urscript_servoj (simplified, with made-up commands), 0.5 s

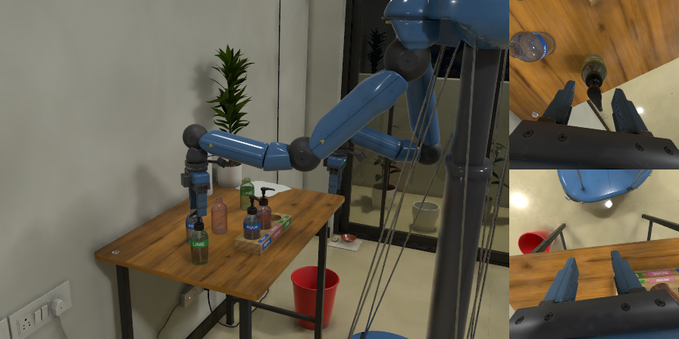R joints -18 -21 133 0 -109 22, 292 -148 902, 5 2 -100, 7 100 2, 50. L joints 4 37 65 0 -102 39, 645 250 932, -1 0 -100, -67 74 0, 56. Torso joints 727. Base. Camera 66 1559 1500, 28 -91 -30, -96 -29 1
right: servoj([-0.3056, -0.3709, 2.3287, 0.0033, -1.9091, 0.3770])
right: rq_move(120)
left: servoj([0.0622, 0.6513, 1.1284, 0.0026, -1.7851, 0.6736])
left: rq_move(103)
set_torso([0.727])
set_base([0.000, 0.000, 0.0000])

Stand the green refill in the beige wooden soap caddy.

left: servoj([0.0624, 0.6476, 0.9654, 0.0025, -1.6159, 0.6725])
set_base([0.000, 0.000, 0.0001])
